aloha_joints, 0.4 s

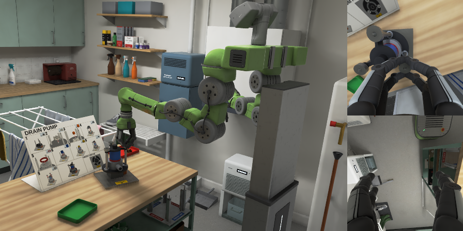R joints 27 -13 94 30 122 145 5, 465 -394 210, 0 0 -100, 0 100 0, 126, tips 18 -74 147, 18 74 147, -18 74 147, -18 -74 147. L joints 8 5 90 3 138 121 -158, 565 262 178, 0 0 -100, -32 -95 0, 0, tips 19 5 146, 18 -7 147, -18 -5 146, -18 6 145. Torso joints 832. Base. Camera -624 1213 759, 65 -71 -26, -73 -68 5
[0.133, 0.091, 1.578, 0.045, 2.413, 2.120, -2.760, 0.00, 0.019, 0.005, 0.146, 0.018, -0.007, 0.147, -0.018, -0.005, 0.146, -0.018, 0.006, 0.145, 0.474, -0.233, 1.649, 0.529, 2.131, 2.536, 0.086, 1.00, 0.018, -0.074, 0.147, 0.018, 0.074, 0.147, -0.018, 0.074, 0.147, -0.018, -0.074, 0.147, 0.832, 0.000, 0.000, 0.000]

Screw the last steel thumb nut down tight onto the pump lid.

[0.133, 0.094, 1.577, 0.054, 2.402, 2.138, -2.780, 0.00, 0.018, 0.000, 0.142, 0.018, 0.004, 0.141, -0.018, 0.003, 0.141, -0.018, -0.002, 0.141, 0.474, -0.233, 1.663, 0.516, 2.130, 2.536, 0.085, 1.00, 0.018, -0.074, 0.147, 0.018, 0.074, 0.147, -0.018, 0.074, 0.147, -0.018, -0.074, 0.147, 0.829, 0.000, 0.000, 0.000]
